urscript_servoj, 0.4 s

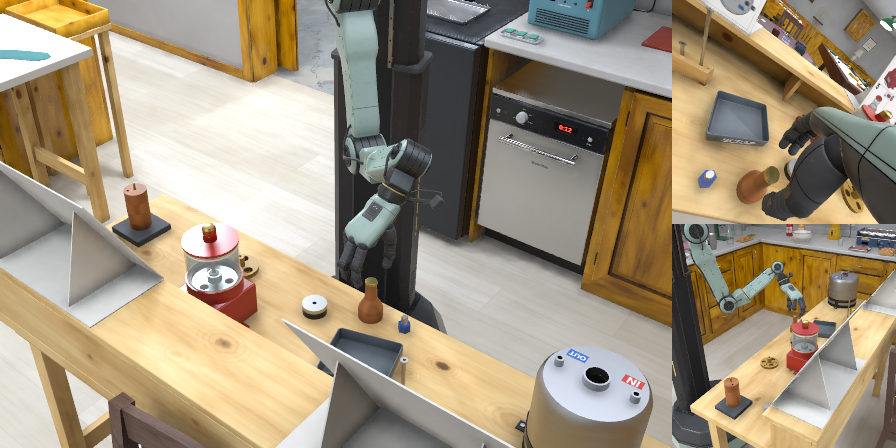R joints -40 10 113 -35 -105 54, 515 230 134, 0 0 -100, 88 -47 0, 72, tips 19 11 149, 30 102 150, 8 102 150, -13 48 79. Torso joints 666. Base. Camera 1813 731 1237, -75 -34 -58, -41 91 -1
servoj([-0.7061, 0.1799, 1.9746, -0.6187, -1.8277, 0.9342])
rq_move(96)
set_thumb([0.019, 0.011, 0.149])
set_index([0.030, 0.102, 0.150])
set_middle([0.008, 0.102, 0.150])
set_ring([-0.013, 0.048, 0.079])
set_torso([0.666])
set_base([0.000, 0.000, 0.0000])

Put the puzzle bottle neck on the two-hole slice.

servoj([-0.7101, 0.1452, 1.9034, -0.6066, -1.7426, 0.9992])
rq_move(95)
set_middle([0.009, 0.102, 0.149])
set_ring([-0.013, 0.049, 0.079])
